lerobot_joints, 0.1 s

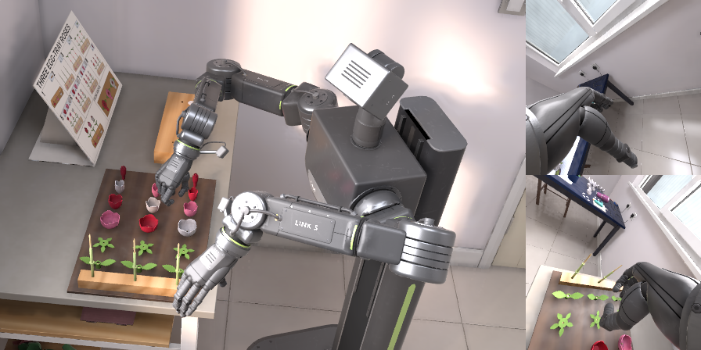R joints 72 58 -65 130 69 -71 32, 445 -132 209, 0 0 -100, 78 62 0, 13, tips 14 20 90, 15 54 91, 5 36 62, -8 34 56, -18 33 50. L joints -17 131 32 118 93 -65 74, 484 273 353, 0 0 -100, -94 -34 0, 81, tips 13 10 103, 18 -89 104, 3 -90 105, -11 -90 102, -24 -88 86. Torso joints 689. Base. Camera 726 1116 1402, -28 -71 -65, -95 29 10
{"right_j1.pos": 71.7, "right_j2.pos": 58.3, "right_j3.pos": -65.2, "right_j4.pos": 130.0, "right_j5.pos": 69.3, "right_j6.pos": -71.3, "right_j7.pos": 32.1, "right_grip.pos": 16, "right_thumb_x.pos": 14.0, "right_thumb_y.pos": 20.2, "right_thumb_z.pos": 90.5, "right_index_x.pos": 14.7, "right_index_y.pos": 54.2, "right_index_z.pos": 91.2, "right_middle_x.pos": 5.2, "right_middle_y.pos": 36.5, "right_middle_z.pos": 62.3, "right_ring_x.pos": -8.3, "right_ring_y.pos": 34.0, "right_ring_z.pos": 55.6, "right_little_x.pos": -18.2, "right_little_y.pos": 32.7, "right_little_z.pos": 50.3, "left_j1.pos": -17.5, "left_j2.pos": 131.0, "left_j3.pos": 32.4, "left_j4.pos": 118.3, "left_j5.pos": 92.6, "left_j6.pos": -65.4, "left_j7.pos": 73.7, "left_grip.pos": 100, "left_thumb_x.pos": 12.7, "left_thumb_y.pos": 10.4, "left_thumb_z.pos": 103.3, "left_index_x.pos": 17.7, "left_index_y.pos": -89.0, "left_index_z.pos": 104.2, "left_middle_x.pos": 3.3, "left_middle_y.pos": -89.5, "left_middle_z.pos": 105.2, "left_ring_x.pos": -10.5, "left_ring_y.pos": -90.1, "left_ring_z.pos": 102.1, "left_little_x.pos": -23.7, "left_little_y.pos": -87.9, "left_little_z.pos": 85.7, "t1.pos": 688.9, "forward.pos": 0.0, "left.pos": 0.0, "turn_left.pos": 0.0}

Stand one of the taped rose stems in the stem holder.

{"right_j1.pos": 73.7, "right_j2.pos": 45.8, "right_j3.pos": -69.6, "right_j4.pos": 123.4, "right_j5.pos": 69.7, "right_j6.pos": -69.3, "right_j7.pos": 25.4, "right_grip.pos": 13, "right_thumb_x.pos": 14.0, "right_thumb_y.pos": 22.6, "right_thumb_z.pos": 90.3, "right_index_x.pos": 14.3, "right_index_y.pos": 54.7, "right_index_z.pos": 91.9, "right_middle_x.pos": 5.2, "right_middle_y.pos": 37.0, "right_middle_z.pos": 62.7, "right_ring_x.pos": -8.3, "right_ring_y.pos": 33.5, "right_ring_z.pos": 55.9, "right_little_x.pos": -17.6, "right_little_y.pos": 33.0, "right_little_z.pos": 50.1, "left_j1.pos": -17.3, "left_j2.pos": 131.0, "left_j3.pos": 32.6, "left_j4.pos": 118.1, "left_j5.pos": 93.0, "left_j6.pos": -65.6, "left_j7.pos": 73.4, "left_grip.pos": 100, "left_thumb_x.pos": 12.6, "left_thumb_y.pos": 10.4, "left_thumb_z.pos": 103.3, "left_index_x.pos": 17.7, "left_index_y.pos": -89.0, "left_index_z.pos": 104.2, "left_middle_x.pos": 3.3, "left_middle_y.pos": -89.5, "left_middle_z.pos": 105.2, "left_ring_x.pos": -10.5, "left_ring_y.pos": -90.1, "left_ring_z.pos": 102.1, "left_little_x.pos": -23.7, "left_little_y.pos": -87.9, "left_little_z.pos": 85.7, "t1.pos": 686.6, "forward.pos": 0.0, "left.pos": -0.1, "turn_left.pos": 0.0}
